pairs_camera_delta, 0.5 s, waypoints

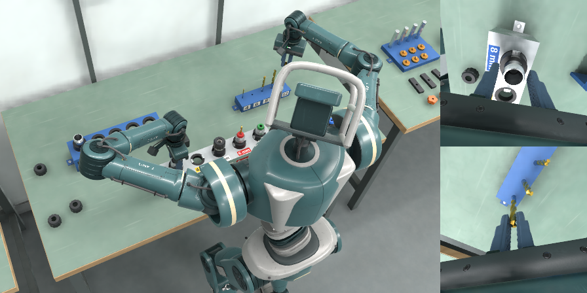R 252 -318 1879, -5 57 82, -95 -29 14, 11. L -149 48 1642, -6 57 82, -44 -76 49, 45. Base. Camera 2307, 6 -57 -82

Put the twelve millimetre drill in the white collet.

R: position x=-23 y=-7 z=-73 rotation rx=+0.5 ry=-5.4 rz=-7.6 grip=-10 | L: position x=-39 y=-8 z=-45 rotation rx=-0.1 ry=+1.8 rz=+2.7 grip=+13 | base forward=+0 left=+0 turn_left=+0.0
